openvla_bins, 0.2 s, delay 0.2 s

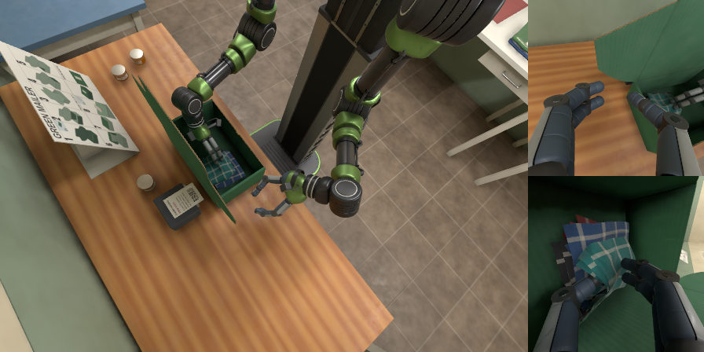R -179 -65 929, 43 83 36, 43 17 -89, 15, tips 0 -17 146, 12 15 147, -12 15 146. L -14 72 699, -85 38 38, -29 -92 27, 33, tips 0 26 145, 12 -25 147, -12 -24 147. Base. Camera 934, 12 -32 -94

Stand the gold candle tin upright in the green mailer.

125 124 129 135 123 130 40 128 128 128 128 128 128 128 128 128 128 128 128 128 128 128 67 128 128 128 128 128 128 128 128 128 128 128 128
